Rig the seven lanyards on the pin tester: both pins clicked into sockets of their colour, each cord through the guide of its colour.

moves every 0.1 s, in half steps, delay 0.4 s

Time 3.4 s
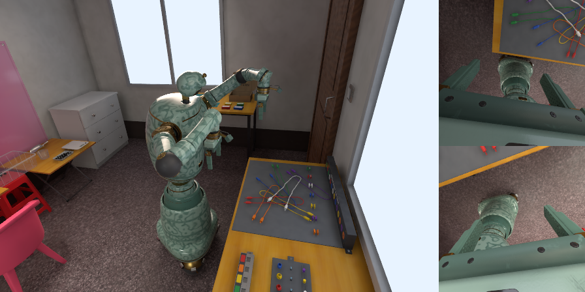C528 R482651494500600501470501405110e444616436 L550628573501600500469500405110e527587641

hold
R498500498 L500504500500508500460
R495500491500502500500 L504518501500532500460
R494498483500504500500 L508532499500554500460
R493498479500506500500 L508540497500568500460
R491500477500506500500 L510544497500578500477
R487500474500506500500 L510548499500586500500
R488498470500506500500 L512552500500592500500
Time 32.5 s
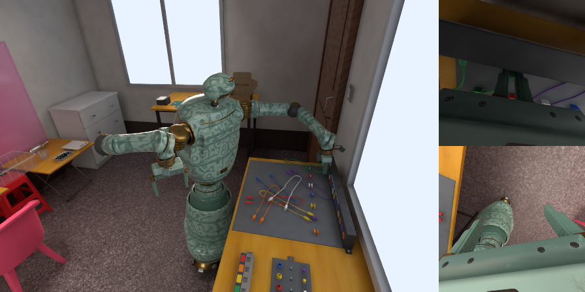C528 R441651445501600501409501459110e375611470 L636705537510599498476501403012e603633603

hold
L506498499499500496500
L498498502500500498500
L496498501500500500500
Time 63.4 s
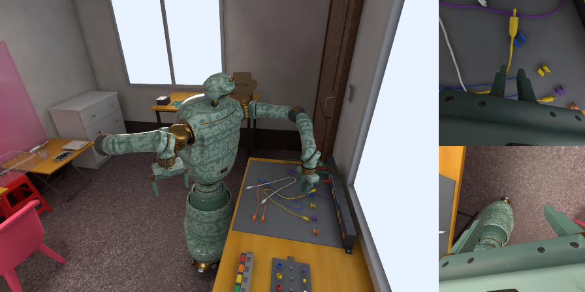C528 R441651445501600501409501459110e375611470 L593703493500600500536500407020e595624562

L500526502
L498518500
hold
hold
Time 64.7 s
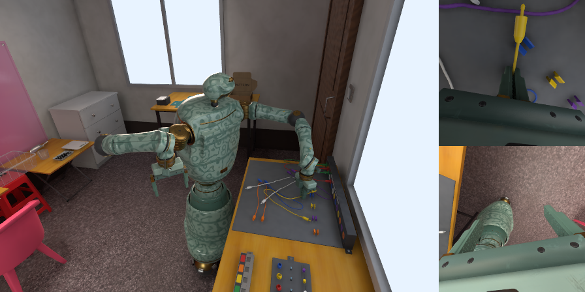C528 R441651445501600501409501459110e375611470 L593713495500600499531500405003e595630562

L496440499500512500500
L488418496502528500500
L481414491502546500500
L466428479500574500500
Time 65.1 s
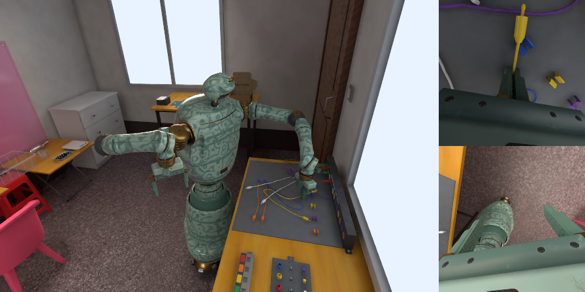C528 R441651445501600501409501459110e375611470 L592713495500600500531500405003e595630562

L454450470500598500500
L443482462500606500500
L435504457500606500500
L434520453500602500500
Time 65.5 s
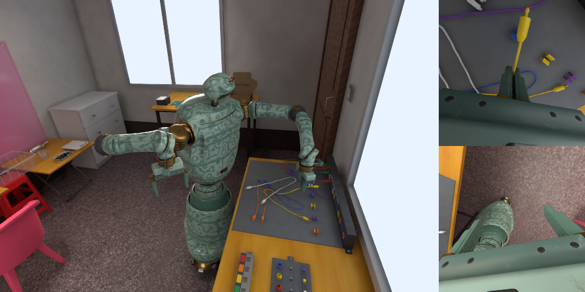C528 R441651445501600501409501459110e375611470 L590698494500600500511500401003e595622564

L432526451500600500500
L435530455500590502500
L443534458498580500500
L450548463498570500500
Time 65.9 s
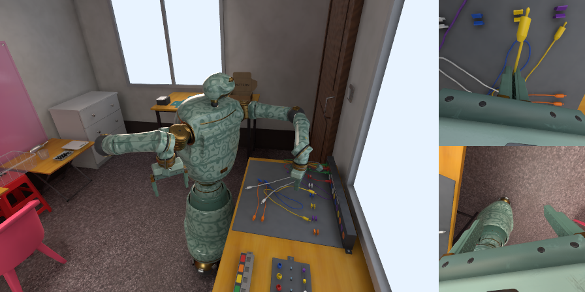C528 R441651445501600501409501459110e375611470 L579692486500600500440500420003e591624557

L456558466498562500500
L462560471500552500500
L471550478498538500500
L485530488498522500500
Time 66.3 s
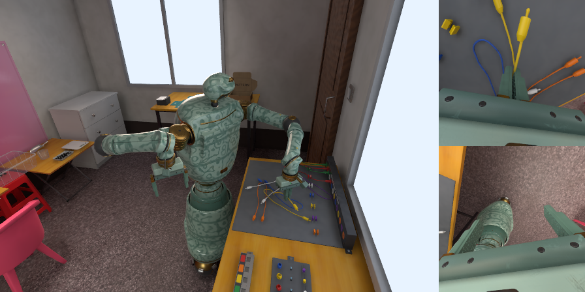C528 R441651445501600501409501459110e375611470 L565699476500600501403500476003e583633545

L496510497
hold
hold
hold
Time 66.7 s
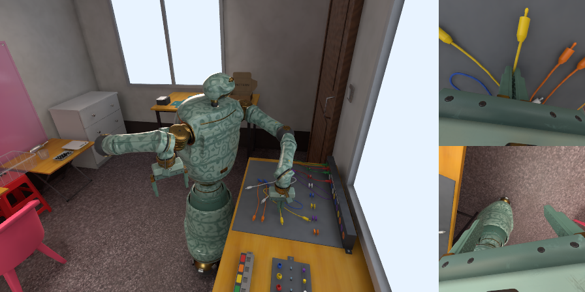C528 R441651445501600501409501459110e375611470 L557711469500600501401500515003e574643539

hold
hold
hold
hold
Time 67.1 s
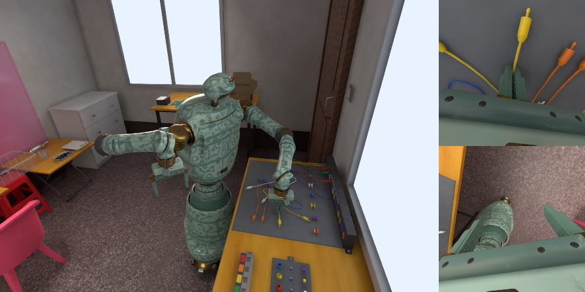C528 R441651445501600501409501459110e375611470 L556712469500600500402500518003e573644538

L500498500500500500520
hold
hold
L500500502
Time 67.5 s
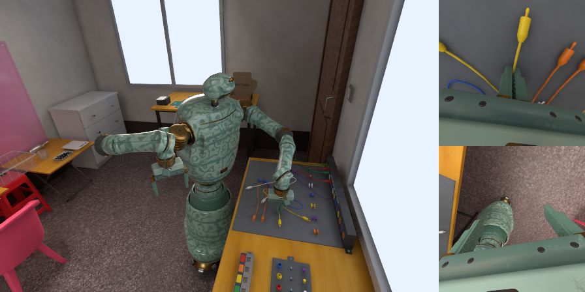C528 R441651445501600501409501459110e375611470 L556712469500600500402500518003e573644538

L500498502
L500490502
L502476502500498500497
L521454507498486498500e523464509
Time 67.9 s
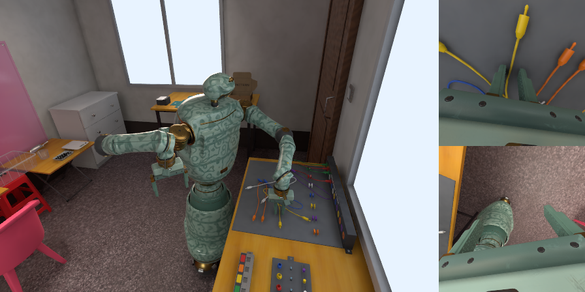C528 R441651445501600501409501459110e375611470 L556712469500600500402500518023e573644538

L546438516499472496500
L573452526497456494500
L591474532495442493500
L610488537491430493500
